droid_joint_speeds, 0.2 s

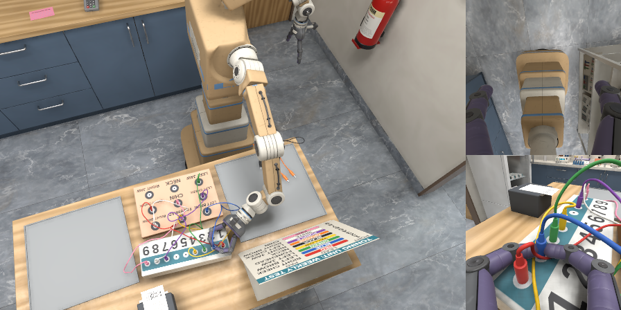R joints -22 85 -64 59 -65 -20 -35, -243 -799 81, -86 -45 -26, -46 89 0, 6, tips 0 -14 130, 0 8 131. L joints 118 -14 -103 78 -76 29 -87, 347 -18 188, 0 0 -100, 0 -100 0, 126, tips 0 75 146, 0 -74 147. Torso joints 531. Base. Camera -286 -1076 1310, 16 45 -88, 96 -27 3

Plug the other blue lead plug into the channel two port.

[0.01, -0.02, 0.01, -0.04, 0.00, 0.00, -0.03, 0.85, 0.000, -0.036, 0.013, 0.000, 0.064, 0.020, 0.00, -0.01, 0.00, -0.01, 0.00, 0.00, 0.00, 0.00, 0.000, 0.000, 0.000, 0.000, 0.000, 0.000, 0.000, 0.000, 0.000, 0.00]
